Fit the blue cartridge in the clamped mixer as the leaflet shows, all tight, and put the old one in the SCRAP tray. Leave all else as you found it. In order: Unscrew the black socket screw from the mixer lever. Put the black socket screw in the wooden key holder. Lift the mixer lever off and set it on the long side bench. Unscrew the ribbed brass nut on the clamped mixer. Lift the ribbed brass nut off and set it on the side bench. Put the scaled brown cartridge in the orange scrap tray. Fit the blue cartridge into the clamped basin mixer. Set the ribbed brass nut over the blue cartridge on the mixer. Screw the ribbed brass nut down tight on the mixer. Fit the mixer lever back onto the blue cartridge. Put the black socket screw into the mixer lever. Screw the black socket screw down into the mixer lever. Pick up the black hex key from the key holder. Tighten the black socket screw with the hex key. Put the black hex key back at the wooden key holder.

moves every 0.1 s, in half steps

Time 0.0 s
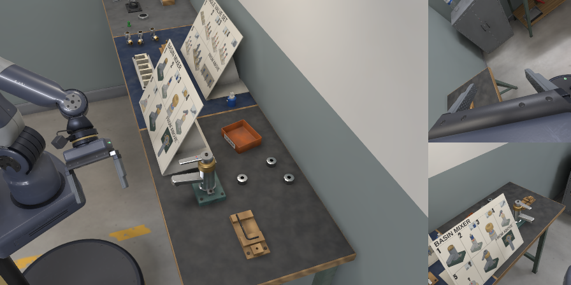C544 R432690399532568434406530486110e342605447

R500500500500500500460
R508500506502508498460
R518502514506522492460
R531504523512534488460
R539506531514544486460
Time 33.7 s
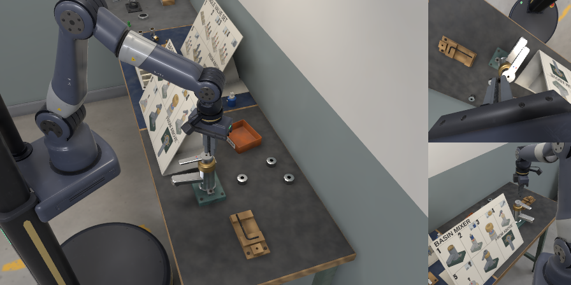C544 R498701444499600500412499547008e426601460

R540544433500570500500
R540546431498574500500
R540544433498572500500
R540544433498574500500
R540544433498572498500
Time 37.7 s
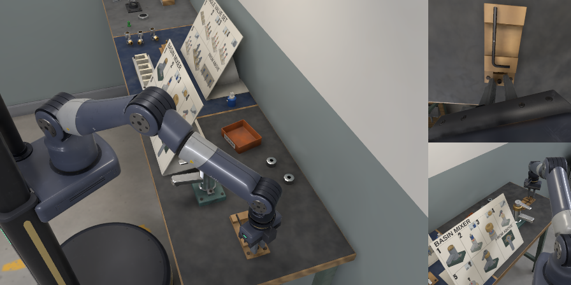C544 R530744394499600500578501563019e462648430

hold
hold
R498478502
R496456504502502498540
R486446516506514498500
R477450531510526496500
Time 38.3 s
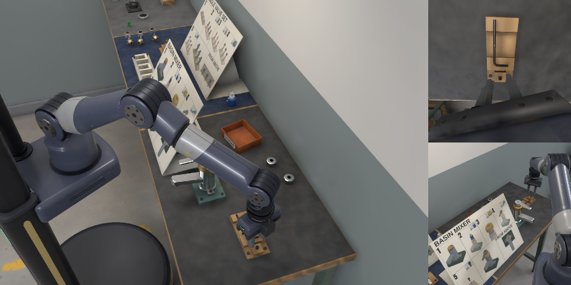C544 R528735396501600503582498557035e460642430

R465452549514540494500
R456450561520552493500
R452450567522556493500
R452450567522558493500
R452448569522558491500
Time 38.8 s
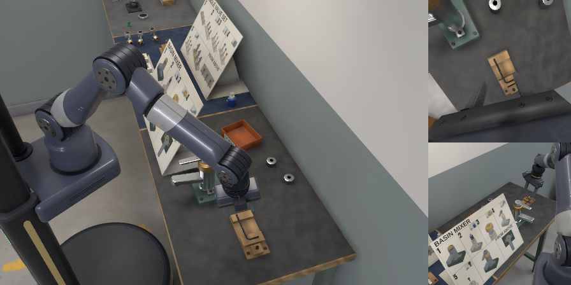C544 R516722413513598517598485510059e447622436

R452450567522558491500
R452450567522558493500
R454450565522556493500
R456448565522556491500
R454448565524558491500
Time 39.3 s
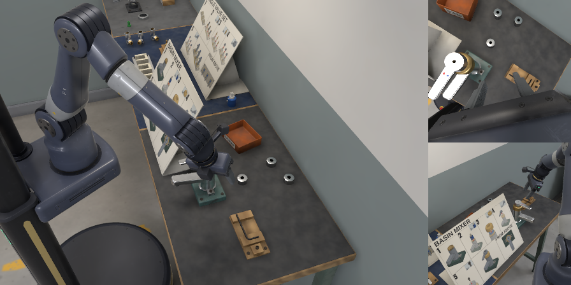C544 R504709431532592524587481454059e428604447

R454450563522556493500
R456452561522556493500
R456456559522556493500
R457464555522556493500
R463478549522556491500
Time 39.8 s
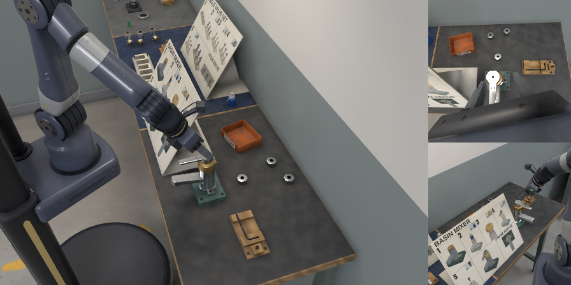C544 R493698445549585520553489416059e405594460

R473496539520554491500
R487520522518546494500
R498534506514534496500
R502528498508518498500
R500510500502506500500
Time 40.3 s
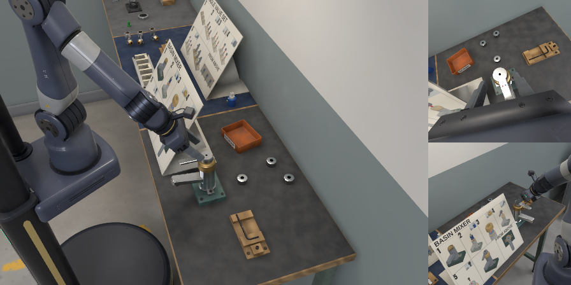C544 R489702450559580512519500402059e401593463

hold
hold
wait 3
R502502498
hold
R500500500
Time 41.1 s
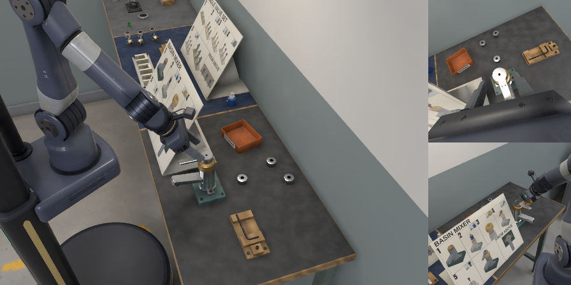C544 R489702450559580511519500402059e401593463

hold
hold
hold
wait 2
R514510502
R526522505
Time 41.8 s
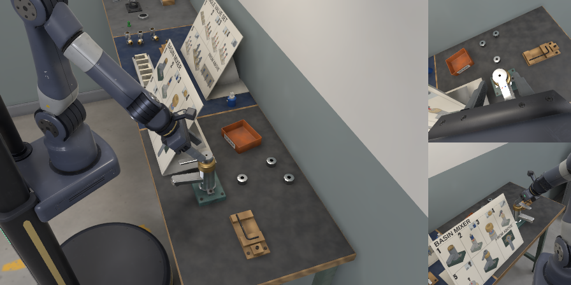C544 R491704450559580511519500402059e402593463

R526526505
R516522504
R510522504
R508520502500500498460
R504512500500500500460
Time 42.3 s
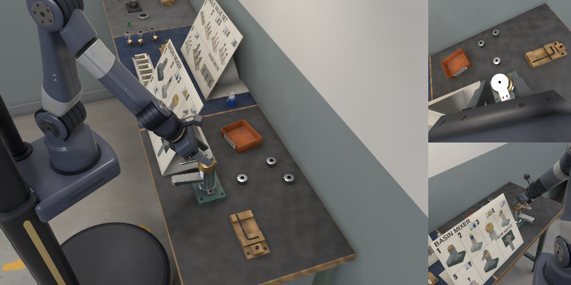C544 R495710451559580511519500402054e411596460

R500504500500500500460
R500500500502500500460
R500500500502500500490
R500500500500500500490
R500500500498500500490
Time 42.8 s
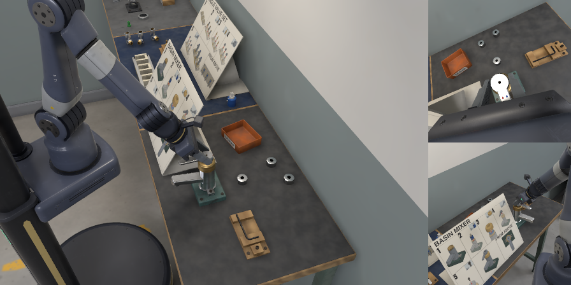C544 R495710451559580512519500402040e412596460

hold
hold
R498482500
R498464498
R500464484500504502500
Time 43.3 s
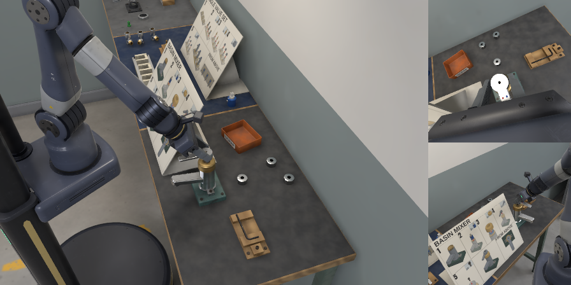C544 R495705450559580511519500402040e409595461

R503476466500508502500
R506502440500514504500
R508524418498518506500
R509540404498520508500
R509544404498522506500
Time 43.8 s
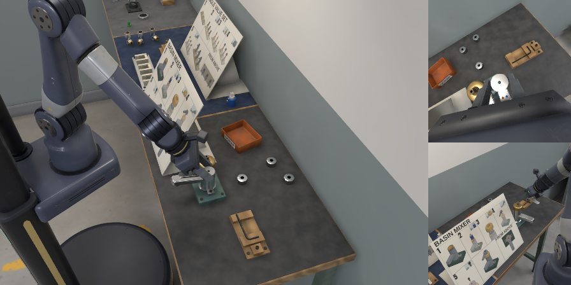C544 R497709433556583504506500400040e413597456

R506546416498520506500
R504550430498516506500
R505546452498512504500
R503544468498508502500
R501540478498506500500
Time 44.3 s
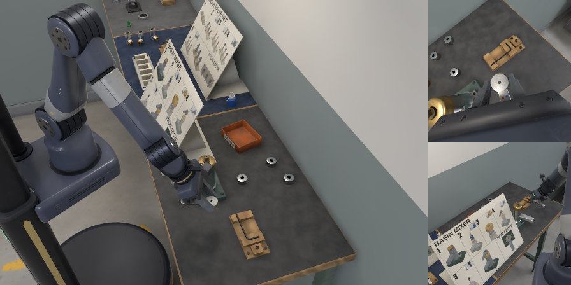C544 R498721417553585496493499400040e425603445

R500540484
R500544490500502500500
R500546494
R500546498
R500546500
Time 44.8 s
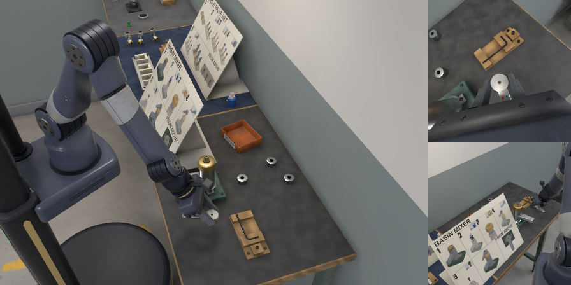C544 R499735414552585495491499400040e433610439

R500544500
R498544502
R498540502
R500532500
R500522500498500500500
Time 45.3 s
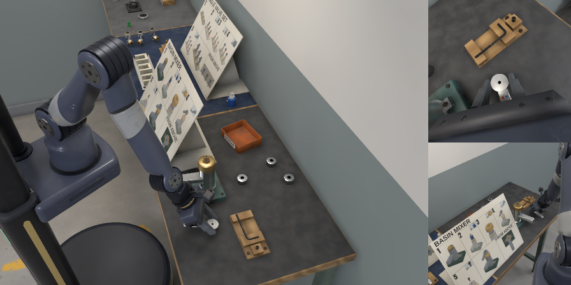C544 R499746414552585495491499400040e440617435

R500510502
hold
hold
R500502502500500500516
hold
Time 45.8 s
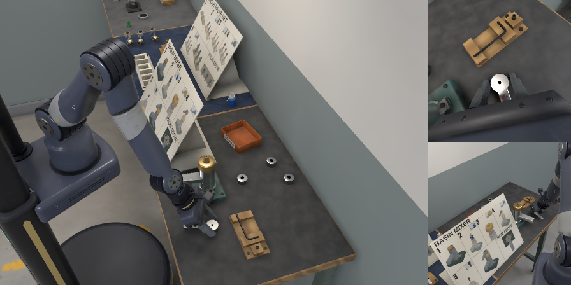C544 R499747414552585494491499400050e441618434

R500500500
hold
R498498500500502500500
hold
hold
hold
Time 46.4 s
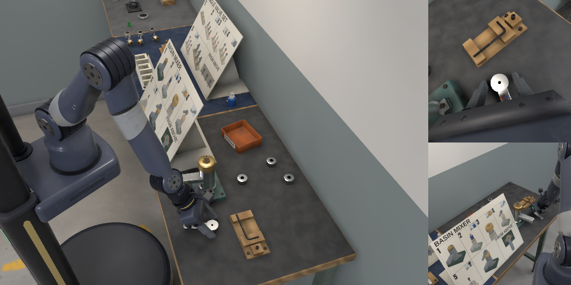C544 R499747414552585494490499400056e441618434

R500478502
R500458502
R498448502
R498448502
R498446502
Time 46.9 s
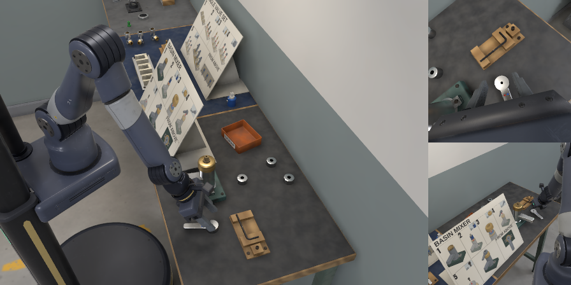C544 R499737414552585494490499400056e435611438

R498448502502498500500
R498448504500494502500
R498446504498492502500
R498448512494484502500
R498454518492474504510
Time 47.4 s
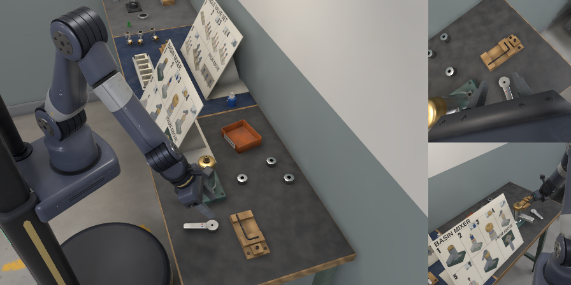C544 R499722415552585496497497400056e426604444

R499456526490460506500
R497462530486450508500
R497470534484442508500
R497480538484438508500
R497488536484438508500
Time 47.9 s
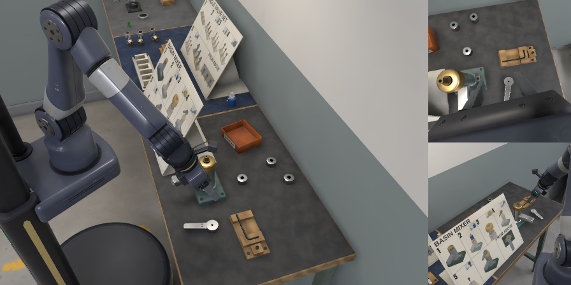C544 R498713424545589508544486411066e421600449

R495492536484438508500
R495492536484438508500
R495494536484438508500
R495494536484438508500
R493494534484438508500
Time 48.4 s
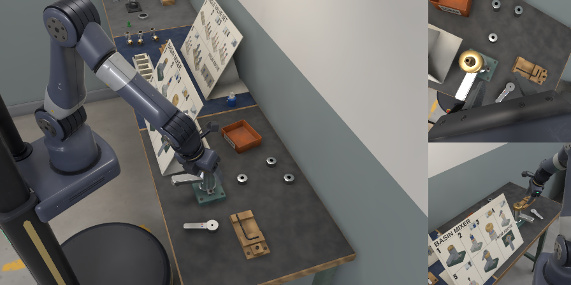C544 R497712433530594516586481454066e422600452

R495494534484438508500
R495494534484440508500
R495494532482440508500
R495492532482438508500
R495492532484436508500
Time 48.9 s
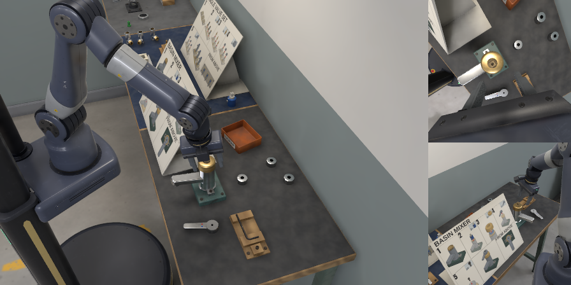C544 R495710442513598513598485512066e424601456

R495494532484438508500
R495494530484440508500
R497492528484442508500
R497494524486452506500
R496496518490464506500
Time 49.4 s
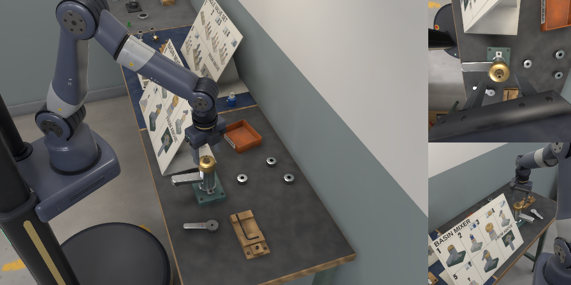C544 R495708450501600502578498563066e426601461

R496498510496480504500
hold
hold
hold
hold
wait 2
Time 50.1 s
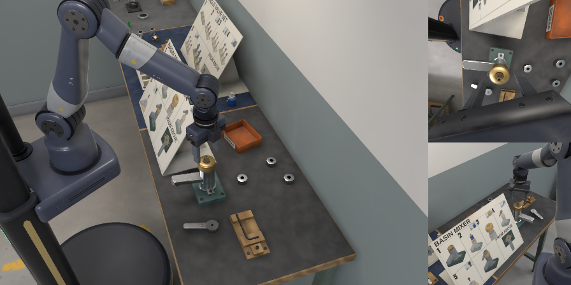C544 R494708451500600500572500570066e426601462

R500516498
R500532498
R500540498
R498536500
R498532500
